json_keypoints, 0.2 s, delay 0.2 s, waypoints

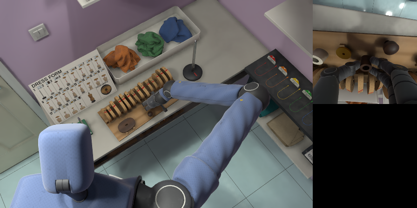R 756 -23 41, 32 32 -89, -72 69 0, 23, tips 0 -23 176, 15 23 178, -15 22 178. Base. Camera -58 -271 1668, 44 12 -89, 16 -99 -5
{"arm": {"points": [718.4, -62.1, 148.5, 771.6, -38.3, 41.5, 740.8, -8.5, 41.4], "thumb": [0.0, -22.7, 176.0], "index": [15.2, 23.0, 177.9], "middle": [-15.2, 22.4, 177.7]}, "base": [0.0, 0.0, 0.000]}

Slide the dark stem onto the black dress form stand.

{"arm": {"points": [718.8, -62.7, 154.5, 766.4, -33.3, 47.4, 746.0, -13.5, 47.5], "thumb": [0.0, -16.3, 174.0], "index": [15.2, 16.9, 176.4], "middle": [-15.2, 17.0, 176.0]}, "base": [-0.7, 0.4, 0.000]}
